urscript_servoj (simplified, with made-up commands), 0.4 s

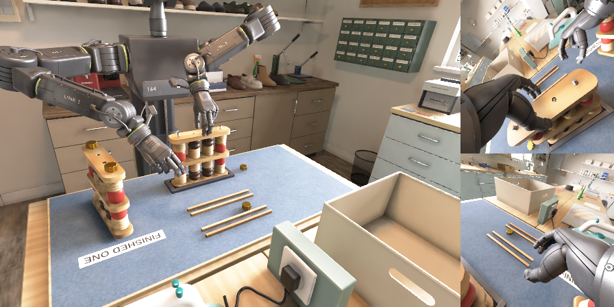R joints 95 56 -112 109 73 -29 59, 531 -130 146, -10 45 -89, 97 23 0, 42, tips 13 13 104, 20 69 106, 5 66 105, -8 34 55, -18 33 50. L joints 121 18 -118 127 66 -69 116, 430 3 206, -1 -4 -100, -100 0 1, 49, tips 13 -8 104, 20 -70 105, 6 -70 105, -9 -36 47, -18 -35 42. Torso joints 799. Base. Camera 1161 -347 526, -75 48 -45, 51 86 5
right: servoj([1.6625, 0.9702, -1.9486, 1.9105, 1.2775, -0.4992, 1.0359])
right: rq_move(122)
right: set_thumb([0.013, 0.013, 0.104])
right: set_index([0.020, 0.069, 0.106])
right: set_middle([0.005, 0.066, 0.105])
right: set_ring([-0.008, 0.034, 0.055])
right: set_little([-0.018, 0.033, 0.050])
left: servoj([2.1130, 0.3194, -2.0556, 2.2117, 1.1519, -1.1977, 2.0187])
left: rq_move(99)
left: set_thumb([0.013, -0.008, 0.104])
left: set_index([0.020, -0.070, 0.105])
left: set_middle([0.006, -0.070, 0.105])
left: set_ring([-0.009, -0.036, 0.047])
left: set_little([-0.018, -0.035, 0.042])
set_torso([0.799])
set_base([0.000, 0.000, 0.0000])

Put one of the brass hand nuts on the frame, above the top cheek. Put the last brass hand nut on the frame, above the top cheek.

right: servoj([1.6647, 0.8384, -1.9651, 1.7930, 1.4306, -0.4875, 0.7518])
right: rq_move(111)
right: set_thumb([0.013, 0.010, 0.104])
right: set_index([0.020, 0.068, 0.106])
right: set_middle([0.005, 0.068, 0.105])
right: set_ring([-0.008, 0.034, 0.056])
right: set_little([-0.018, 0.032, 0.050])
left: servoj([2.2122, 0.6488, -2.1222, 2.1792, 1.2440, -0.9594, 1.4297])
left: rq_move(140)
left: set_thumb([0.012, -0.011, 0.104])
left: set_index([0.020, -0.068, 0.105])
left: set_middle([0.005, -0.068, 0.105])
left: set_ring([-0.009, -0.034, 0.055])
left: set_little([-0.018, -0.033, 0.049])
set_base([0.000, 0.000, 0.0001])
